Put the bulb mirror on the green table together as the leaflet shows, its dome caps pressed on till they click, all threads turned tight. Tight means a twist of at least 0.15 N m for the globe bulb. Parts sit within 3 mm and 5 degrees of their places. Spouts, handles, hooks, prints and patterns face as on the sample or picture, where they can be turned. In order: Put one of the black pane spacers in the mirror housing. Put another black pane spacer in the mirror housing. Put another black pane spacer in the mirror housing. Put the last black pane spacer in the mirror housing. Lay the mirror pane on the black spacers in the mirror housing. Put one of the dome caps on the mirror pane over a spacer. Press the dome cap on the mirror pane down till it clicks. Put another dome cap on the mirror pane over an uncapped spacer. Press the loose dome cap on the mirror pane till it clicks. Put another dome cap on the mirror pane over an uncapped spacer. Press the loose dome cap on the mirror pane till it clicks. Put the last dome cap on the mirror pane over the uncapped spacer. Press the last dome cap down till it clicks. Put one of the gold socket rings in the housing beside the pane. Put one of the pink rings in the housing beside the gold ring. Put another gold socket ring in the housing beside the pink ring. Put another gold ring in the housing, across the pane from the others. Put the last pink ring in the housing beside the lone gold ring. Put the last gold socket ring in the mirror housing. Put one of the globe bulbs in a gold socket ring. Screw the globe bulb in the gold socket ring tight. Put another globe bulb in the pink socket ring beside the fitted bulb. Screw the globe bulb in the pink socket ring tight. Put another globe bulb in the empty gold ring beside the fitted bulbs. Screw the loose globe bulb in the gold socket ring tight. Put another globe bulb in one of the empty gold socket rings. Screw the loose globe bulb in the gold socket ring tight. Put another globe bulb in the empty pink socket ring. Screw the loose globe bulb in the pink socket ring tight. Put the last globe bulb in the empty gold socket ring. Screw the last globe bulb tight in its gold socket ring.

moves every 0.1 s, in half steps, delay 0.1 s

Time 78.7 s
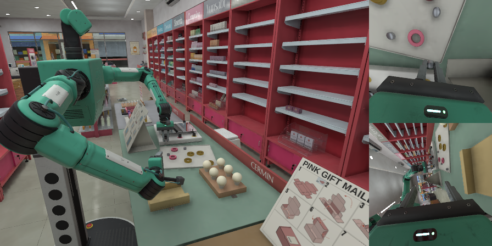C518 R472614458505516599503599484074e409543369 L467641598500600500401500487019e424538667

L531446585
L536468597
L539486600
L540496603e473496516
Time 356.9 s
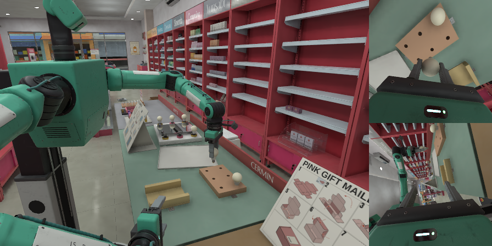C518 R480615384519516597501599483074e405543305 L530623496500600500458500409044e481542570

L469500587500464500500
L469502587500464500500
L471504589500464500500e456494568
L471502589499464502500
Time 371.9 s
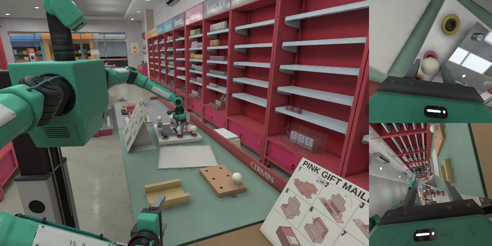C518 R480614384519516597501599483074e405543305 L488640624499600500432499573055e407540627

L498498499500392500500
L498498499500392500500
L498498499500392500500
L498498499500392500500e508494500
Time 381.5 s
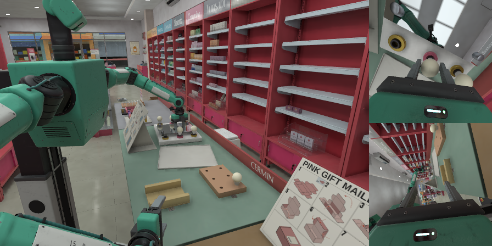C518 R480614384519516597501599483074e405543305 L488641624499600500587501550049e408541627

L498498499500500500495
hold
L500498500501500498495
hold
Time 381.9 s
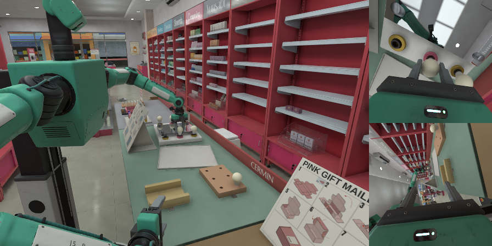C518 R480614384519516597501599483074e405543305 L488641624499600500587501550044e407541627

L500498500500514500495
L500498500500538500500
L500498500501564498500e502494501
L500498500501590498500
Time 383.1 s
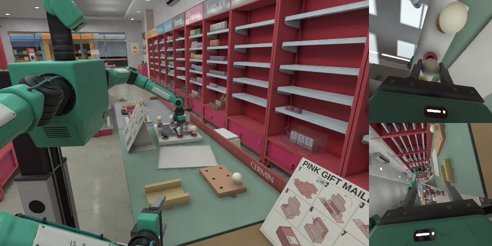C518 R480614384519516597501599483074e405543305 L489641624499600500521500402044e408541627

L498496501498608499500
L498496501498608499500e506498500
L497496503498610499500
L497496503498610499500
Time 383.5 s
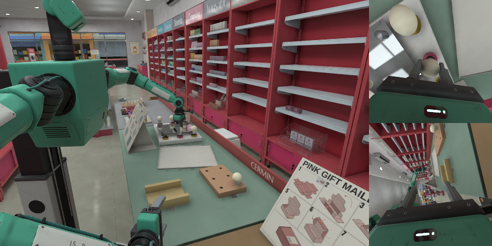C518 R480614384519516597501599483074e405543305 L489641624500600500434499424044e408541627

L497496503500608500500
L497496503500608500500
L497496503500608500500e506498500
L497496503500608500500
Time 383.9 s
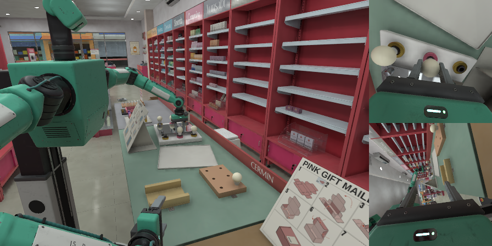C518 R480614384519516597501599483074e405543305 L488641624499600499400499496044e408541627

L499494504500608500500
L499494504501608498500
L499494504501608498500
L499494504501608498500e506498500
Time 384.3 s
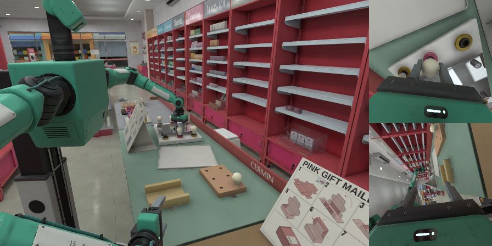C518 R480614384519516597501599483074e405543305 L488641624498600500422499562044e408541627

L501494504501598498500
L501494504499578498500
L499494502498554499500
L498494501500526500500
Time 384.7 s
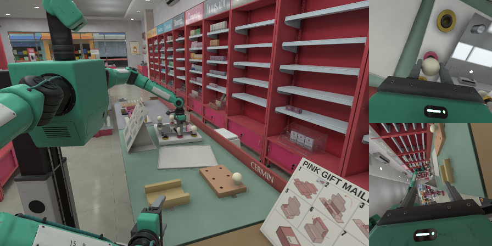C518 R480614384519516597501599483074e405543305 L489641624499600500468500595044e408541627

hold
L496496501
L496496501500500500505
L496496501500506500500
L496496501500514500500
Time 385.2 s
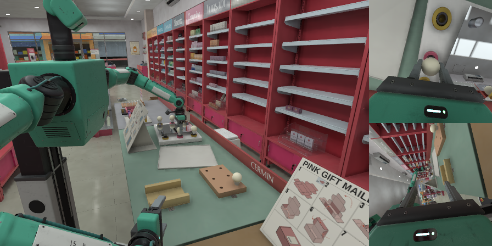C518 R480614384519516597501599483074e405543305 L489641624499600500473500596043e408541627

L496496501500522500500
L498496501500524500500
L497496503500520500500
hold
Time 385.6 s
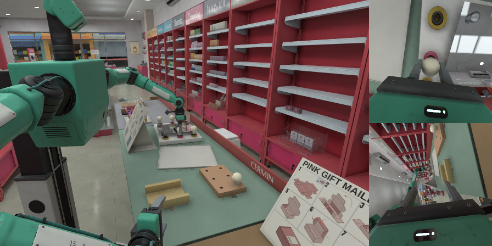C518 R480614384519516597501599483074e405543305 L489641624499600499484500599044e408541627

hold
L495496503500504500517
hold
hold
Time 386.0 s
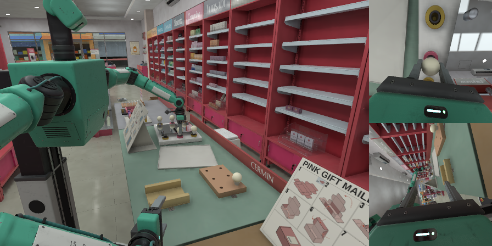C518 R480614384519516597501599483074e405543305 L488641625499600500488500599060e408541627

hold
L499498498
L499490498500494500500
L498478499500486500500
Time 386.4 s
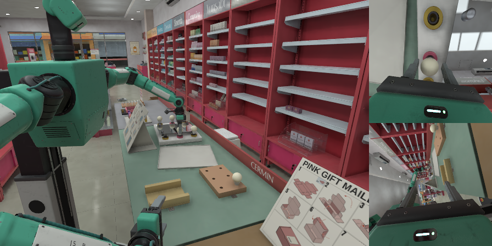C518 R480614384519516597501599483074e405543305 L488641624499600499488500599060e407541627

L498466499500476500500
L498458499500470500500
L499454498500466500500
L500456494500464500500
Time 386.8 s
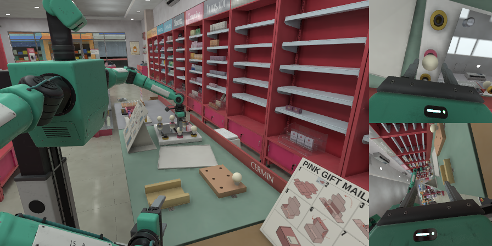C518 R480614384519516597501599483074e405543305 L488632624499600499466500594060e404539628

L505460485500462500500
L510466474500462500500
L522474448500464500500
L535484421500464500500e546496493
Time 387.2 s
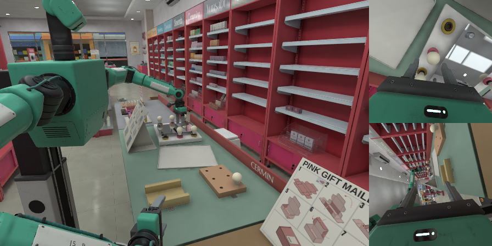C518 R480614384519516597501599483074e405543305 L490626620499600499443500582060e405539628

L542492404500466500500e562496490
L543498400500466500500
L543500400500466500500
L540500402500466500500
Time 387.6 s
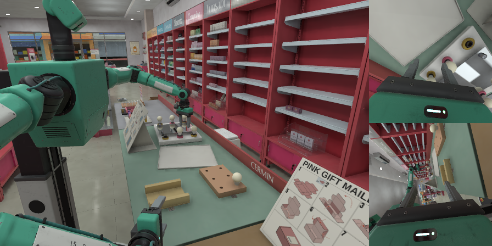C518 R480614384519516597501599483074e405543305 L500624599499600499424500565060e418539625

L540500402498464499500
L543500400498464499500e581500468
L545500401500466500500
L545500401500466500500
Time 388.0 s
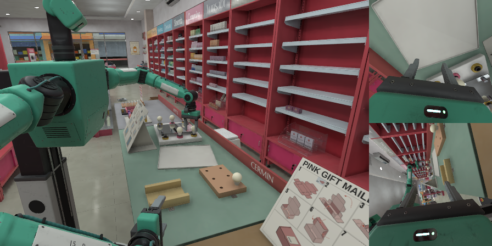C518 R480615384519516597501599483074e405543305 L510625578500600499410500543060e435539618

L543500400498464499500
L542500402498464499500
L542500402500466500500
L542502402500466500500e575508439
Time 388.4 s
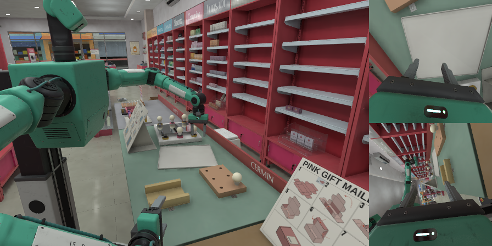C518 R480614384519516597501599483074e405543305 L522626553500600499401500514060e452542608

L542500402498466499500e575504433
L542500402498466499500
L542502402500466500500
L542500402500466500500
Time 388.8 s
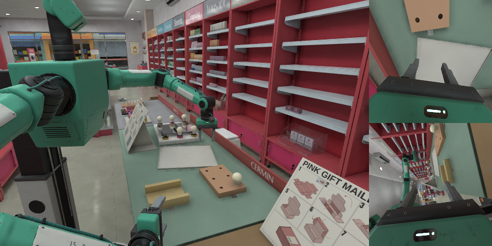C518 R480615384519516597501599483074e405543305 L532626531500600499401499489060e467544593

L542500402499466498500e561508416
L544500403499466498500
L544498405500466500500
L542500404500464500500
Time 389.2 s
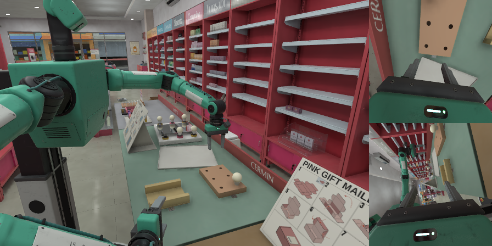C518 R480614384519516597501599483074e405543305 L541626512500600499406500466060e479546574

L544500403499464498500
L542502404498466499500e536512394
L540506410500466500500e529510390
L535510419501466498500e524516392
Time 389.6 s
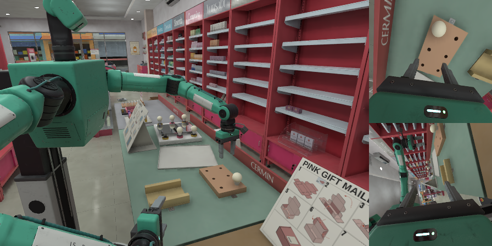C518 R480614384519516597501599483074e405543305 L552627488500600499420500440060e487548552

L528518435501474498500
L521526452500484500500
L513532471500492500500
L504534487500498500500
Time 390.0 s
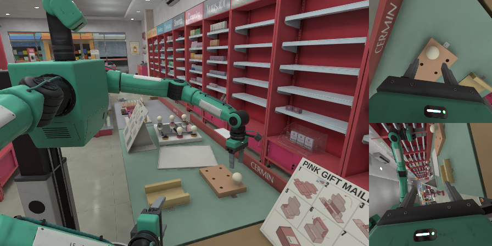C518 R480615384519516597501599483074e405543305 L557632477500600500429500429060e488554535

L501520496
hold
hold
hold
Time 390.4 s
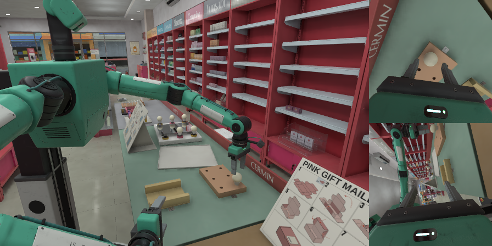C518 R480614384519516597501599483074e405543305 L557636476500600500430500429060e488555533

hold
L497512503
L497528503
L498538501
L498540501
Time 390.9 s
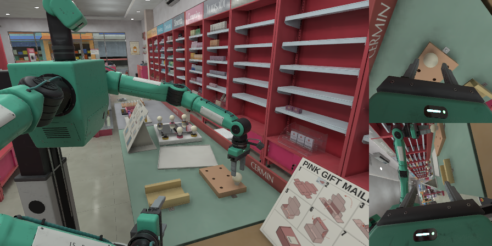C518 R480614384519516597501599483074e405543305 L557640476500600500429500429060e487559531

L498538501
L498530501
L496516501
L497502503
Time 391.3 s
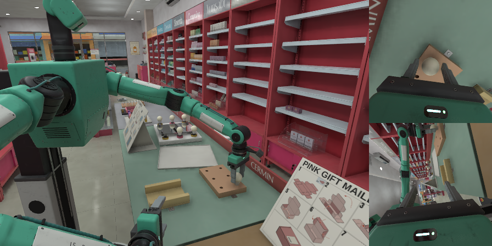C518 R480615384519516597501599483074e405543305 L557648476500600500429500429060e486563529

hold
L497498503500500500495
hold
L498498501500500500495
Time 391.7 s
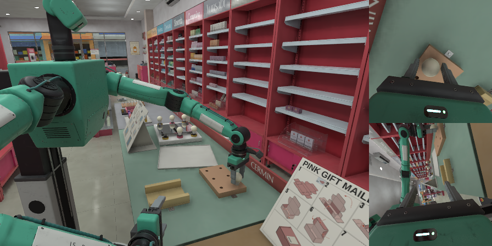C518 R480614384519516597501599483074e405543305 L557648476500600500429500429055e486563529

hold
L498498501500500500495
hold
L497496503500500500495
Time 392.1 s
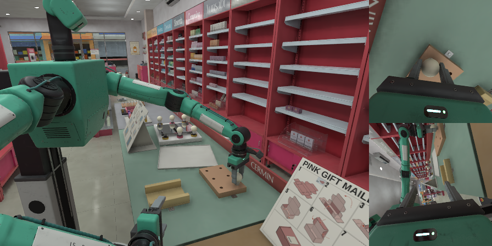C518 R480614384519516597501599483074e405543305 L557649476500600500429500429045e486563528

L497496503
hold
hold
L498480501498500499495e504486499
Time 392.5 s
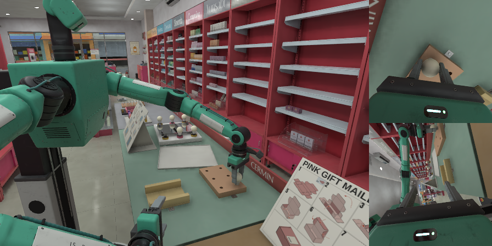C518 R480614384519516597501599483074e405543305 L557648476499600500429500429044e486563528

L498460501
L497442503
L494432505
L492414512
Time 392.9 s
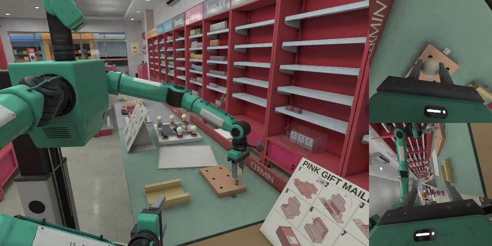C518 R480614384519516597501599483074e405543305 L557635476500600500430500429044e488556533

L483406520500498500500e508446542
L474430538502484501500e500454556
L462462555500470500500e492474573
L454486570499464502500e485486583
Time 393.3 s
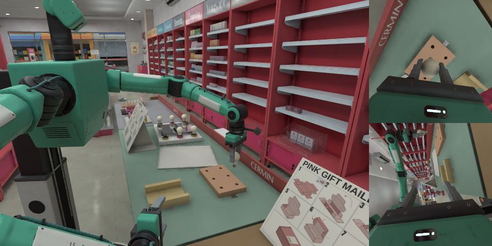C518 R480614384519516597501599483074e405543305 L552623483500600500438500421044e488546548

L449496579499462502500
L446500582499462502500
L446502582500462500500
L446502582500462500500e464492583
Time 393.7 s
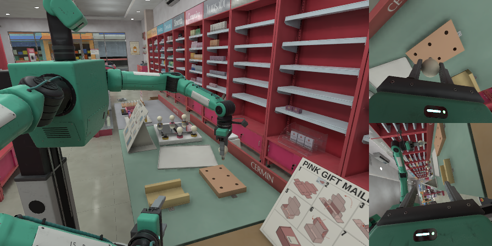C518 R480614384519516597501599483074e405543305 L541623500500600500463500407044e481545568

L446502580499464502500
L446502580499464502500
L446502582500462500500
L446502582500462500500
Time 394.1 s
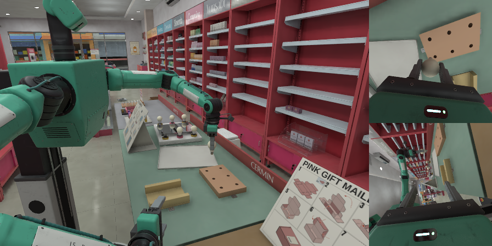C518 R480614384519516597501599483074e405543305 L530624518500600500491500400044e472544586

L446502582499462502500e449494566
L446502580499462502500e445488565
L446502580500464500500
L446502580500464500500
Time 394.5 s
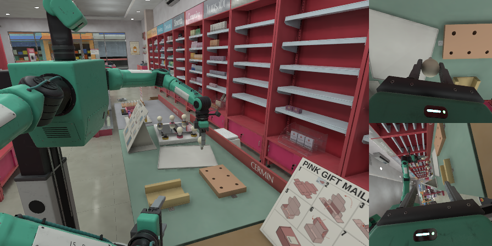C518 R480614384519516597501599483074e405543305 L517624537500600500522500403044e459542601

L446500582500462500500
L446502582500462500500
L446502582499462502500
L446502580499462502500e428490545
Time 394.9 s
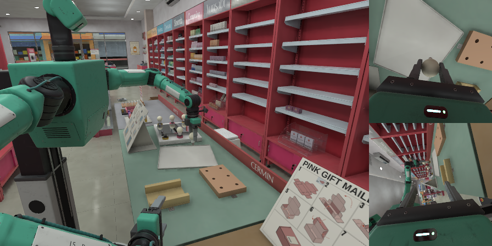C518 R480614384519516597501599483074e405543305 L507625553500600500546500411044e442542614

L446502580500464500500
L446502580500464500500
L446504580500462500500
L446502580500462500500
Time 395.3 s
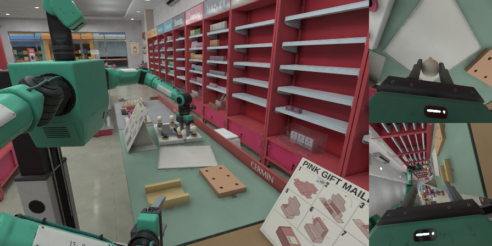C518 R480614384519516597501599483074e405543305 L495626570500600499570499428044e424540623

L448502580500464500500
L448502580500462500500
L447502578500462500500
L446502580500462500500
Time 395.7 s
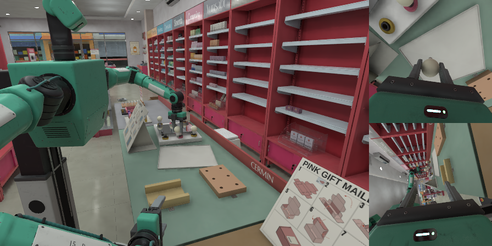C518 R480614384519516597501599483074e405543305 L484626587500600499587499451044e406539628

L446502580500464500500
L446502580501464502500
L450502577501462502500
L454504570500462500500
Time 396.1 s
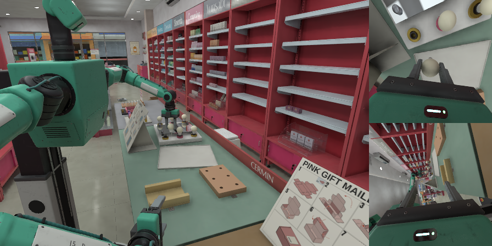C518 R480614384519516597501599483074e405543305 L471627607500600500598500481044e390537629

L458508562500464500500
L463510552500472500500
L471514539500480500500
L479522529502490501500
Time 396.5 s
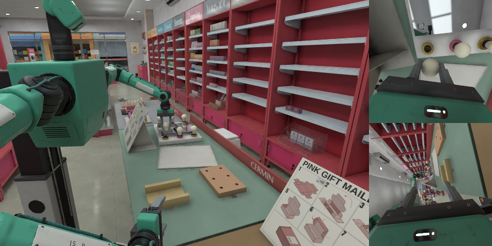C518 R480614384519516597501599483074e405543305 L464629616500600500600500499044e381535629

L485528521
L493518510
L497504503500500500500
hold
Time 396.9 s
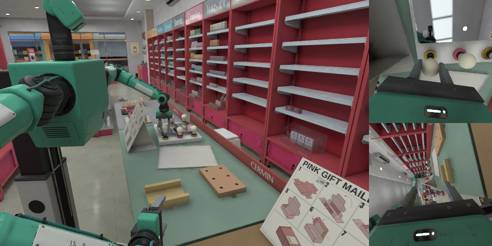C518 R480614384519516597501599483074e405543305 L463634619499600500600501500044e381535629

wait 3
L499498498
L499498496
hold
hold
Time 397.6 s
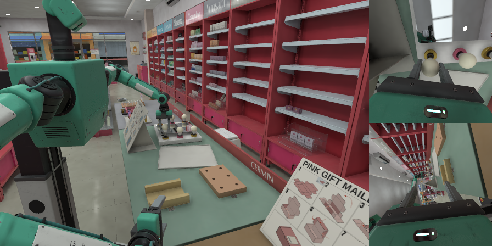C518 R480614384519516597501599483074e405543305 L463633619499600500600501500044e382535629

hold
L498508499
L498516499
L498518499
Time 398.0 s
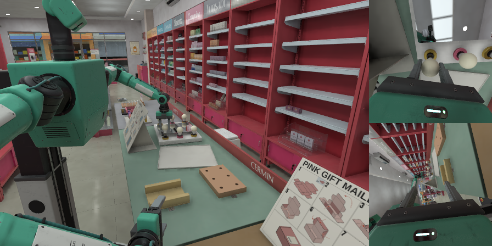C518 R480614384519516597501599483074e405543305 L463636619499600500600501500044e382536629

L498516499
L498514499
L498512499
L498508499
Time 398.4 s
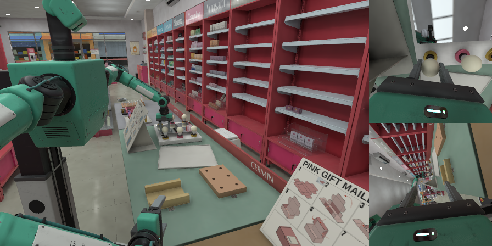C518 R480614384519516597501599483074e405543305 L463639619499600501600501500044e384536629

hold
hold
L499502498500524500500
L499502498500552500500
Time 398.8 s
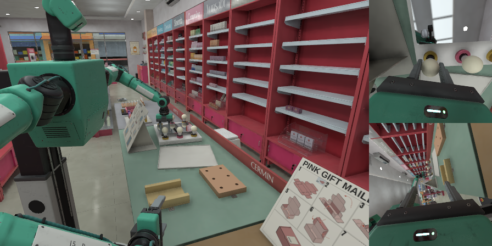C518 R480614384519516597501599483074e405543305 L463639619499600501600501493044e384536629

L499502498498580499500
L499502498498598499500
L499500498500608500500e502504501
L496500499500610500500
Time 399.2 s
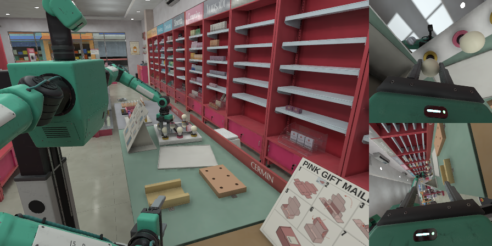C518 R480615384519516597501599483074e405543305 L463639619499600500566501425044e385536629

L496500499500610500500
L496500499500608500500
L496500499500608500500
L496500501500608500500
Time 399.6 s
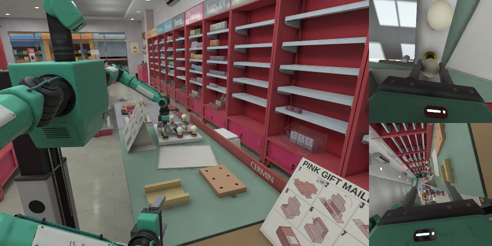C518 R480614384519516597501599483074e405543305 L463639618499600500500500400044e385536629

L496500501498608499500
L496500501498608499500
Re501502502 L498500501500608500500e498506499
L497500503500608500500
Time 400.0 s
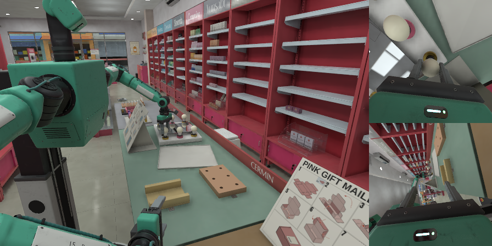C518 R480615384519516597501599483074e405543305 L463639618499600500421499438044e385536629

L497500503500608500500
L497498503500610500500
L497498503500608500500
L499498504500608500500
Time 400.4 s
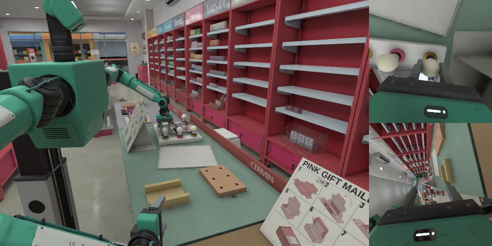C518 R480614384519516597501599483074e405543305 L463639618499600500400499505044e385536629

L499498504500608500500
L499498504500608500500
L501498504500608500500
L501498504501604498500
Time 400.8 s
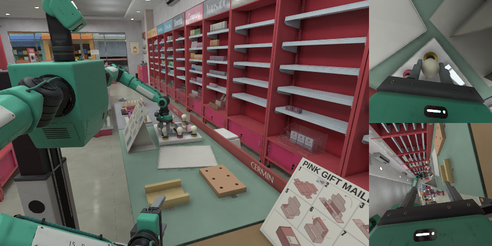C518 R480614384519516597501599483074e405543305 L462639618498600500435499576044e385536629

L501498502501588498500
L501498502500566500500
L501498502498536499500
L501498502499512498500
